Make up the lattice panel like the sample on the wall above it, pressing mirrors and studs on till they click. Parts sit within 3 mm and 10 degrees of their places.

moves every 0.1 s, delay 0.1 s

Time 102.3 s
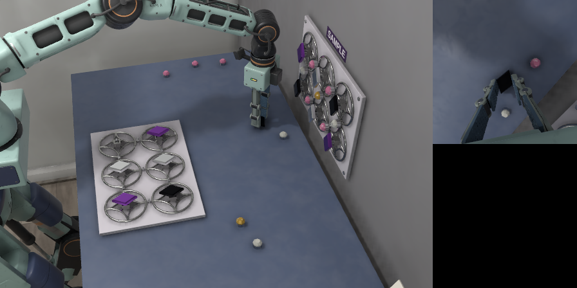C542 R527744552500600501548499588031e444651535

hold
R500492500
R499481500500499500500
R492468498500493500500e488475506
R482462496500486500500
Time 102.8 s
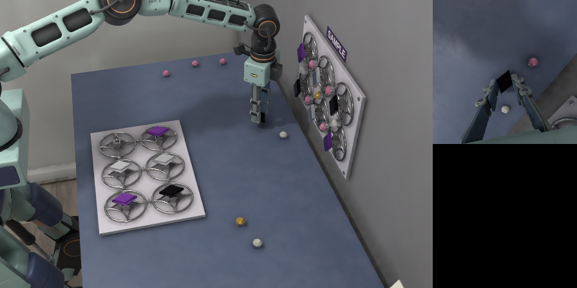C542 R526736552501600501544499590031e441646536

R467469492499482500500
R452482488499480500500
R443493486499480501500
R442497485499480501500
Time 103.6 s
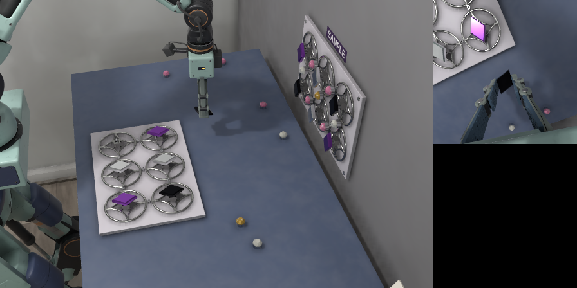C542 R483727541502600501487499599031e411606537

R443500485499480501500e471470482
R443500485500480501500e472473479
R443500485500480501500
R443500485499480501500
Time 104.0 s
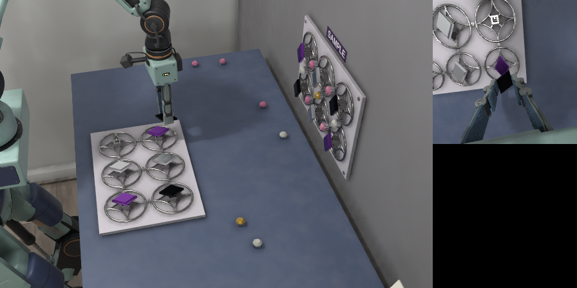C542 R458728534502600501458500591031e398593527

R443501485499480501500
R446503486499480502500
R456510488500483502500
R468516491500486501500
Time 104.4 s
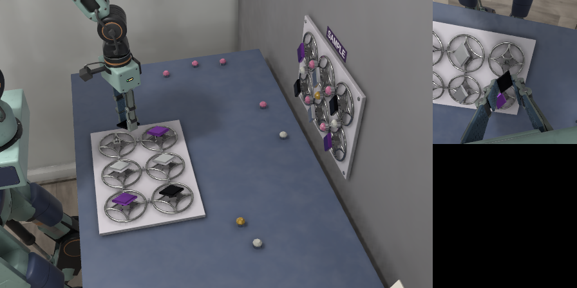C542 R435730528501600501434500575031e389586517

R484515496
R494511499500498501500
R499506500
R501502500500500500500
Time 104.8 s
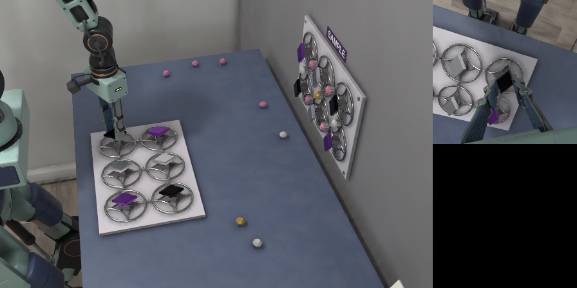C542 R431735527500600501429499570031e392587518

hold
hold
R500501500
R500503500500500500490
R500504500
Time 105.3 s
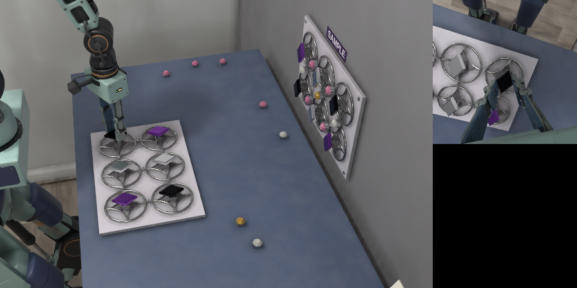C542 R431735527500600501429500570031e392587519

R500505500
hold
R500501500
hold
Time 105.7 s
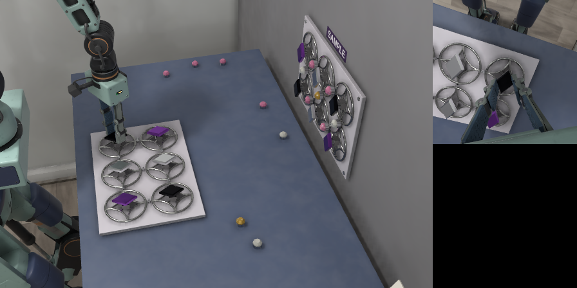C542 R431737527500600501429500570031e394588519

hold
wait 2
R500506500
R500512500
R500509500
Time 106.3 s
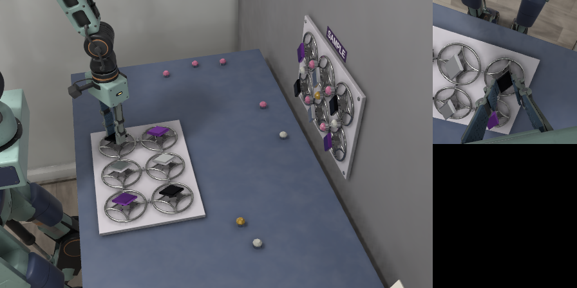C542 R431738527500600501429500570031e395588520

hold
hold
R500504500
R500500500
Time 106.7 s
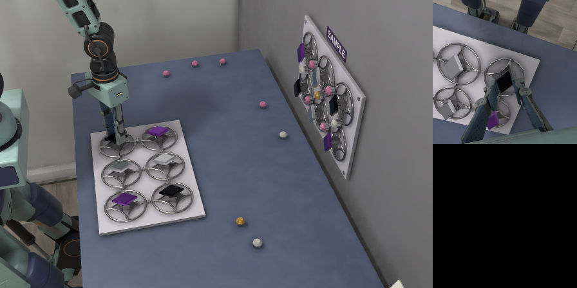C542 R431738527500600500429500570031e395588520

R500499500
hold
hold
R500499500500500500510
hold
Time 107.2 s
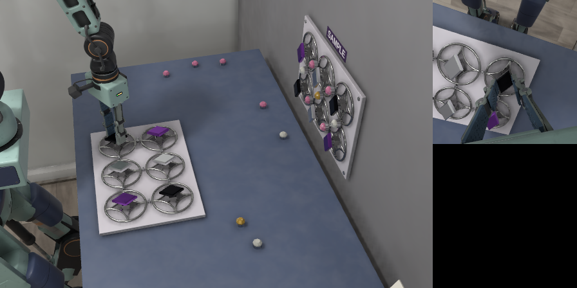C542 R431738527500600500429500570031e395588520

hold
hold
R500494500
R500484500
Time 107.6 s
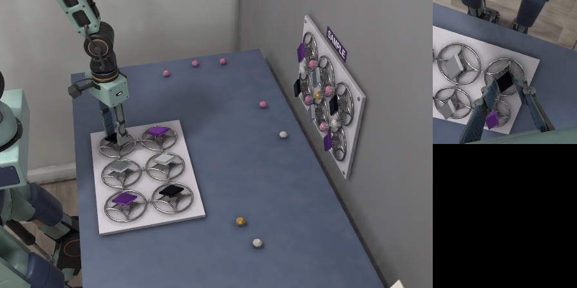C542 R431737527500600500429500570041e394588519

R503479510500499500495e480493497
R509480527499498500500e484499508
R515487543498497501500
R517495552497496502500
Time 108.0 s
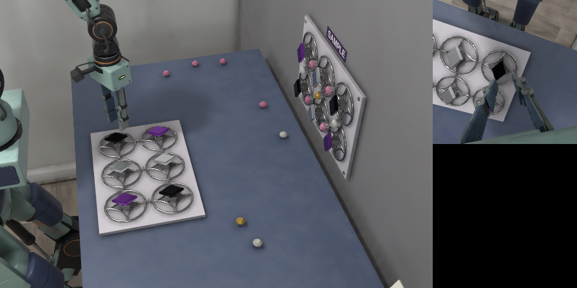C542 R434728538499600499427500568036e387587522

R518499556498496502500
R518500558498496501500
R518501558499496501500
R518501558499496501500e507526533
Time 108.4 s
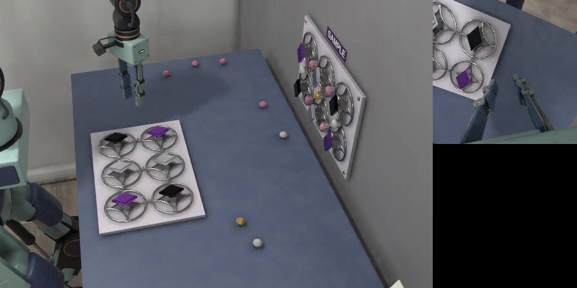C542 R442728563497600495423501564036e390596537

R518501558499496502500e508528533
R518500557499496502500
R519500557499496501500
R519501557499496501500
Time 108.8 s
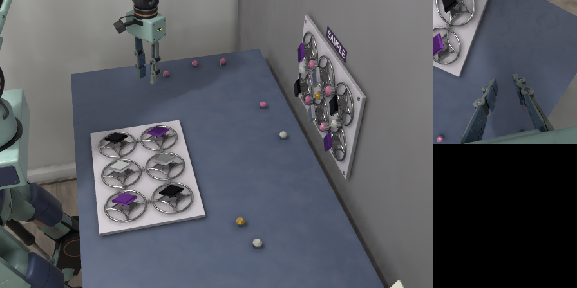C542 R450728587495599491419501559036e395609551

R518506557500496501500
R518514554500496501500
R514520542500496501500
R508523523
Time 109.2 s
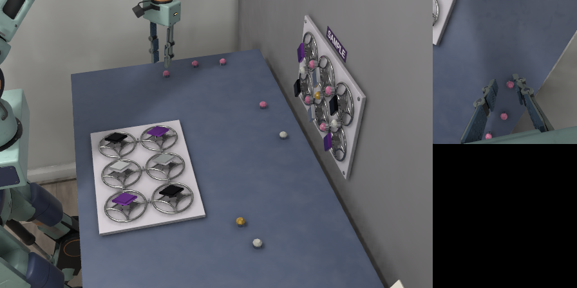C542 R457733609493599488416500554036e404630561

R504517508501499500500
R502507502
R501502501
hold
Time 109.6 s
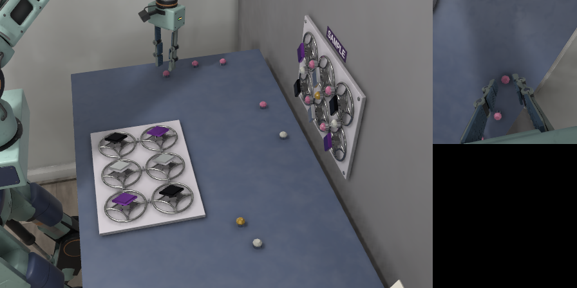C542 R458738612493599488415500553036e406634563

hold
R501505500
R501511500
R500515500
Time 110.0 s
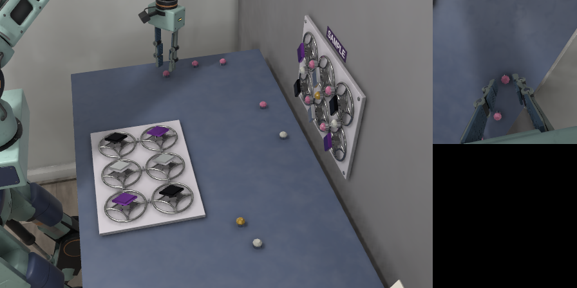C542 R458740612493599489415500553036e406635563

R500514500e498509505
R500510500e498507504
R500506500
hold
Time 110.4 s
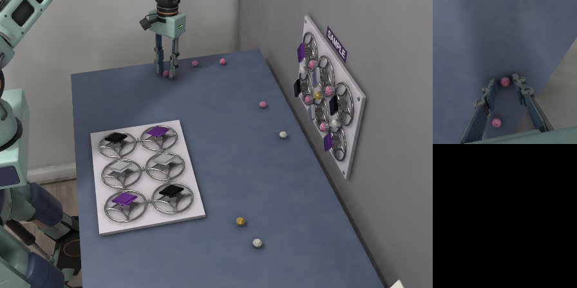C542 R458744612493599489415500553036e406638564

hold
hold
R500500500500500500482
hold
hold
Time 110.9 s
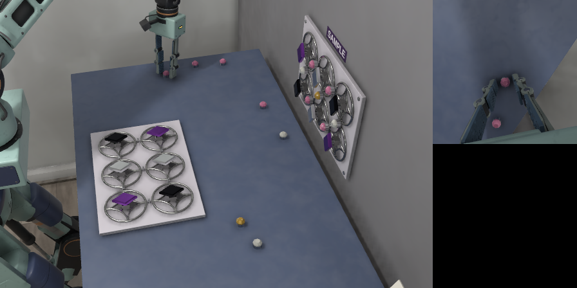C542 R458745612493599489415500553030e406638564

hold
hold
hold
R500500500500500500497
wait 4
R500491501
R500481499
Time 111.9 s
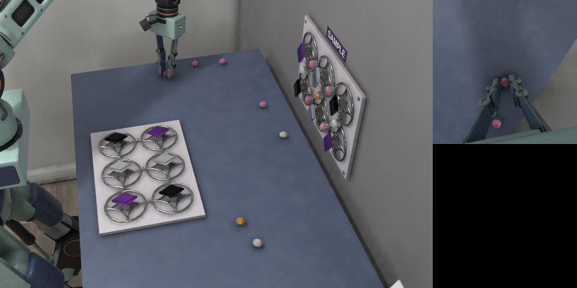C542 R458744612493599489415500553020e406637564

R498468493
R495462483500501500500
R492467467500502500500
R489480451499503500500
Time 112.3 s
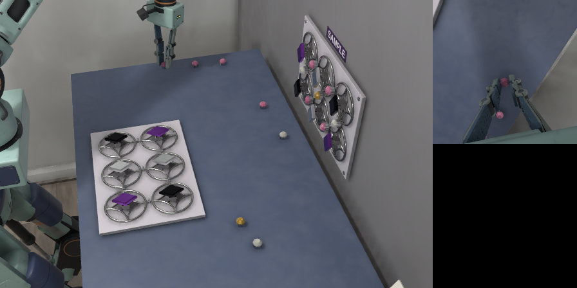C542 R457731607493599490416500554020e402623559

R487492443499503500500
R486498442499502500500e486466477
R486500441499502501500e488470477
R486500442499503501500
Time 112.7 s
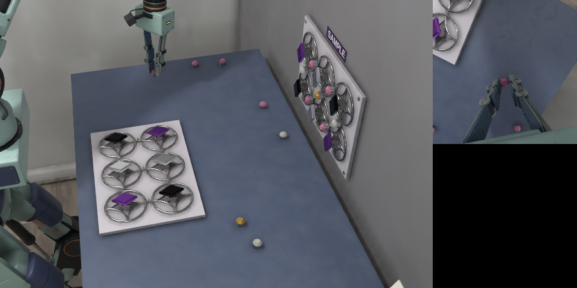C542 R451728582493599490418500557020e396607548

R486500441499503500500
R486500442499502500500
R486500441499502500500
R487500442499503501500
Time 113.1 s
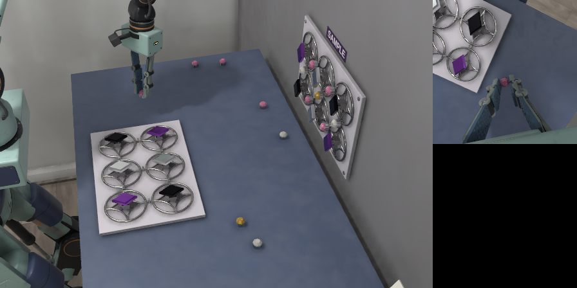C542 R445728557493599490420500560020e393596536

R487500442499503501500e496484475
R487500442e495486476
R486501442499502500500
R487503445499503500500
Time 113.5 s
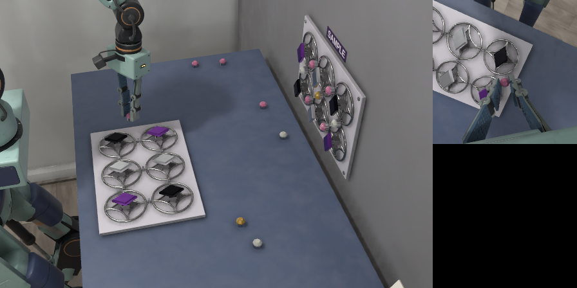C542 R439728532492599491422500563020e392589524

R489510454
R492517468499501501500
R496521484
R499520495499501500500
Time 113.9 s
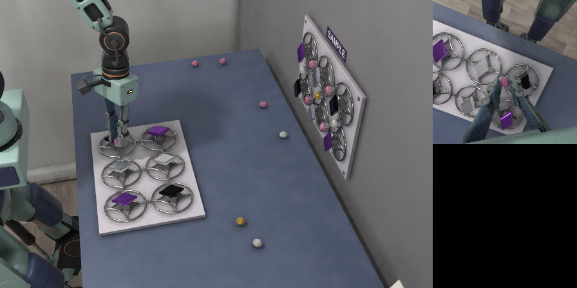C542 R434733514491599491424499565020e397589520

R500513499
hold
hold
hold
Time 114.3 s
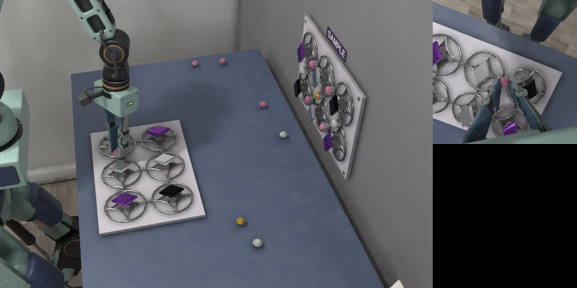C542 R434738514491599490424500565020e399591522

R500501501
R500503501500500500490
R501505500500500500490
R501505500500500500490
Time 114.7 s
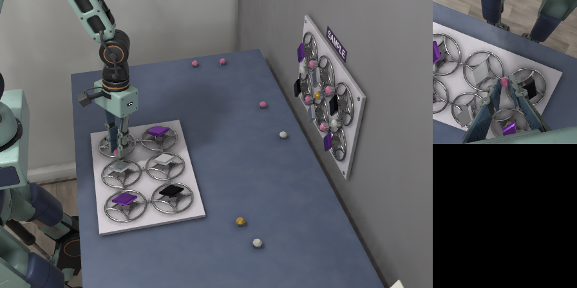C542 R434739514491599490424500565020e400592523

R500503500
hold
hold
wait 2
R500506500
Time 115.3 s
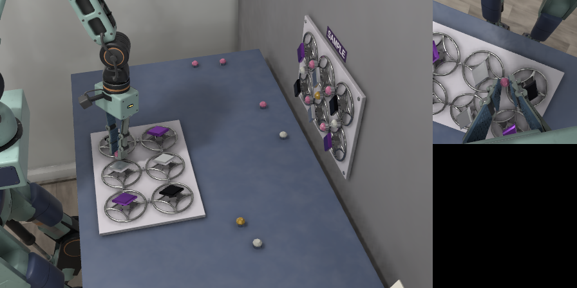C542 R435740514491599490424500565020e401592523

R500511500
R500509500
hold
hold
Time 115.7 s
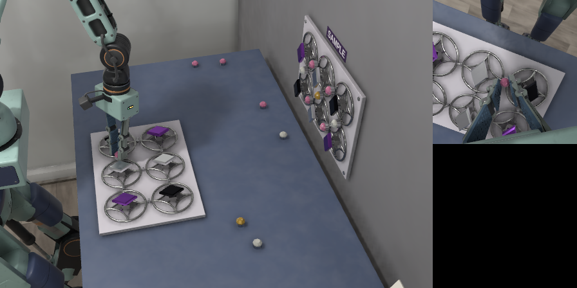C542 R434741514491599490424500565020e402593524

R500504500
R500500500
R500499500
hold
hold
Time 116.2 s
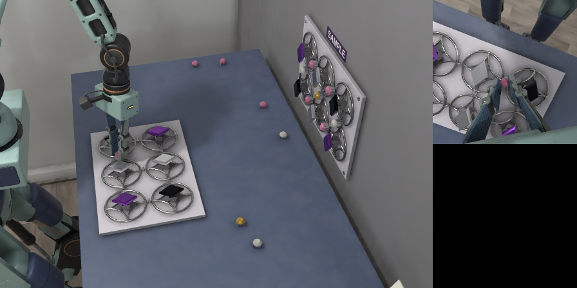C542 R434741514491599490424500565020e402593524

R500498500500500500510
hold
hold
R500500500
R501493500
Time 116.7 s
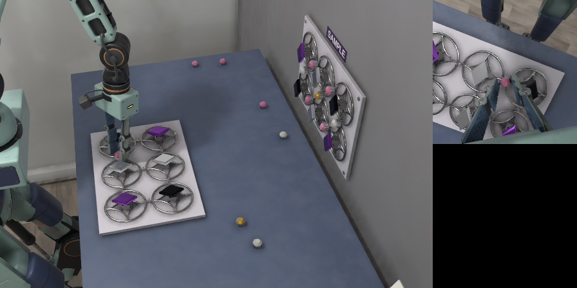C542 R434740514491599490424500565030e401592523

R501480500
R504474510501500500506e478489494
R511478527501499499500e482495503
R518487544501498499500
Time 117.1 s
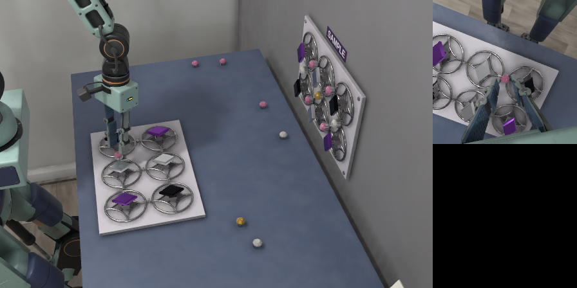C542 R436732517492599491424499565035e394589521

R522494553501498499500
R523499557501498499500
R523501559502498499500
R524501559502498499500
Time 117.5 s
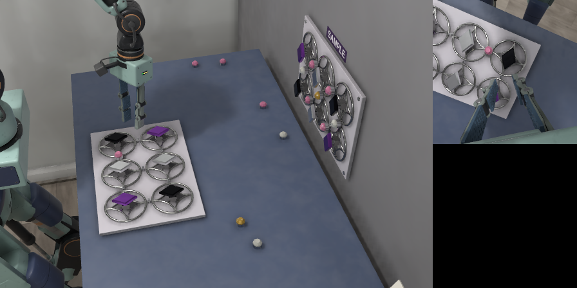C542 R445729540493599492422500563036e395594531

R524500559502497498500
R523500557503497498500e507521526
R523500558
R525501558503498498500
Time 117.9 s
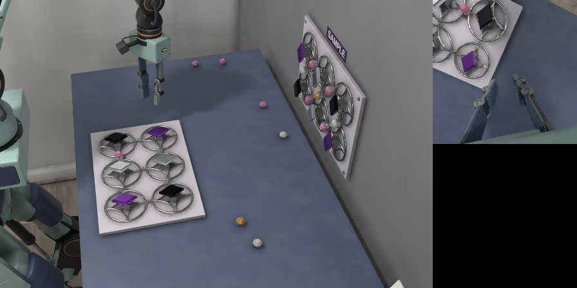C542 R455729565495600494420500560036e399604543

R524501558503497498500
R524500558
R524501557502498498500
R525501558503498498500
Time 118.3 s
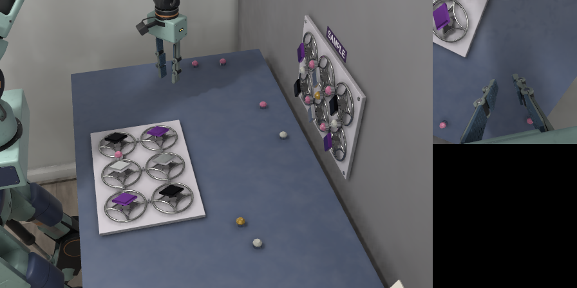C542 R465729590497600496418500557036e405617553

R525500559503498498500
R523503553503498498500
R520508545503498499500
R517511538503498499500
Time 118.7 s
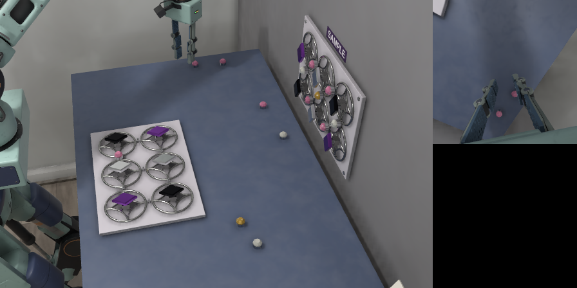C542 R475730614499600498416500555036e414638560

R514514529
R508518518502499499500
R505516508
R502508504
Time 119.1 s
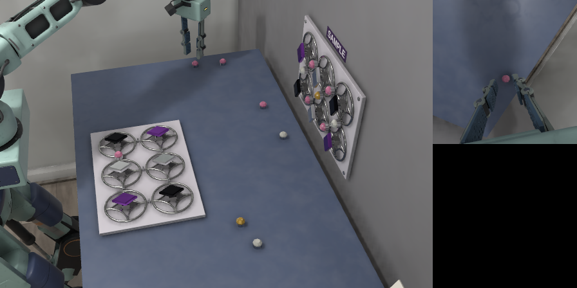C542 R479737624500600499415500553036e420655561

R501502501501500499500
hold
hold
hold
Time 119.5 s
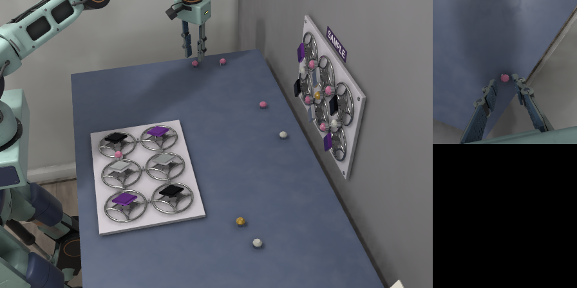C542 R480738624501600500415500553036e420654561

R501505501
R500510501
R500515500
R500515499
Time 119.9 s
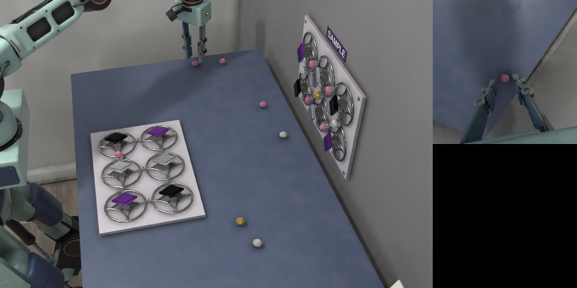C542 R480741625501600500415500553036e420657561

R501511500
R500506500
hold
hold
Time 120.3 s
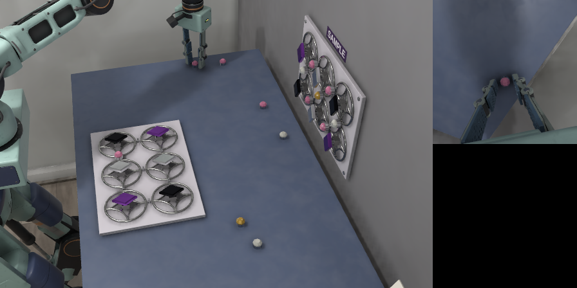C542 R480745625501600500415500553036e421658561

hold
R500500500500500500482
hold
hold
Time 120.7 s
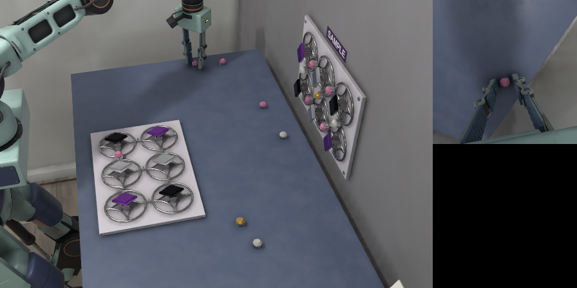C542 R480745625501600501415500553029e421658561

hold
hold
hold
R500500500500500500497
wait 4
R500491500
R500481499
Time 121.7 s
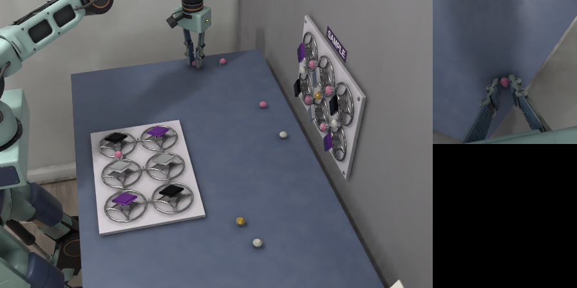C542 R480744625501600500415500553020e420657561

R498468492
R495461483500499500500e484451498
R491468470e478442495
R488481460
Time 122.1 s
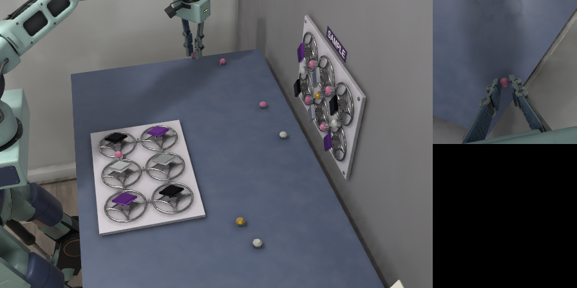C542 R478731620501600501415500552020e414638560

R486492451
R485497444499499500500
R483500441
R482500440
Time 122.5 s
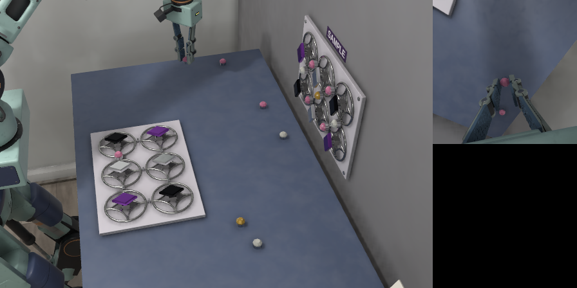C542 R472727598501600502414500551020e406616551

R482500440498499501500e488468477
R483501440e489472477
R483501440e492474475
R483500439e493475473
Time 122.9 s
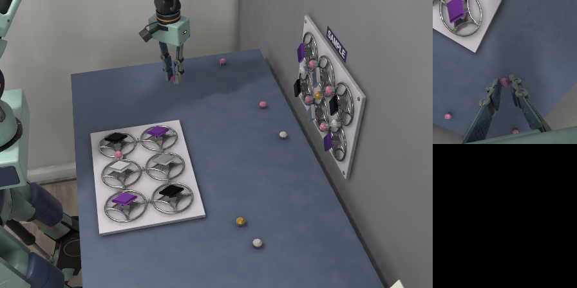C542 R465728572501600501414501550020e402602540

R483500440499499501500e494478472
R484501441e495481472
R484500440499499500500e495482472
R483500440
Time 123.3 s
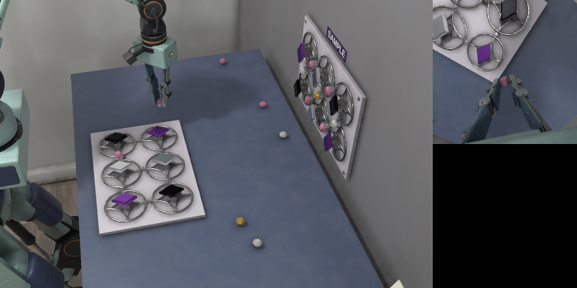C542 R458728546501600501413500550020e399593527

R483500441
R484500441499499501500
R483500440
R483500442
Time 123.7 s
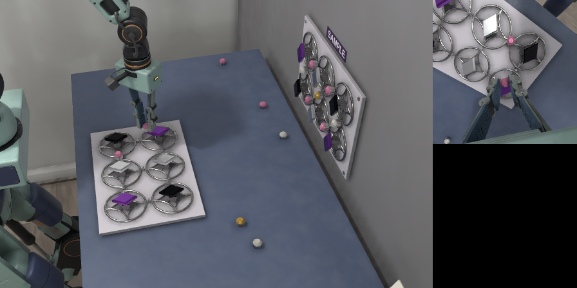C542 R450728520501600501412501548020e398587513

R484501441
R484502442499499500500
R486507448
R488514460e514504490
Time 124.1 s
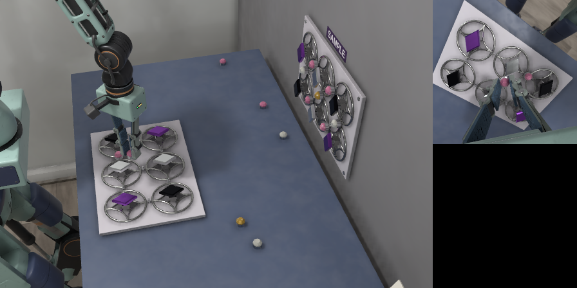C542 R443729495501600501412501547020e397584501

R493520476499500501500e522508498
R498522490
R500517497
R500508500
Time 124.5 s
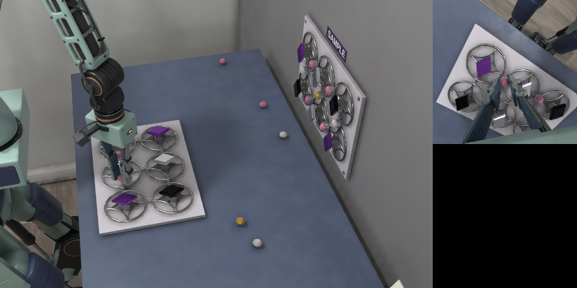C542 R440737486501600500412500547020e407588500

hold
hold
hold
R501501500
R501503500500500500490
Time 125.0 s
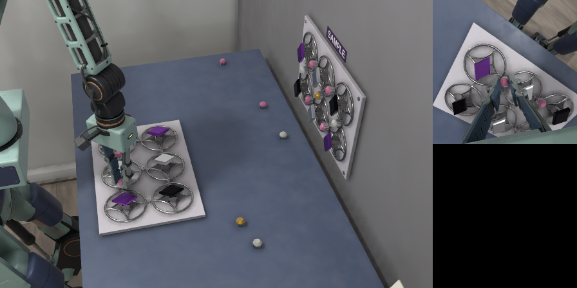C542 R440738486501600500412501547020e407588500

R500505500500500500490
R500505500500500500490
R500503500
R500501500
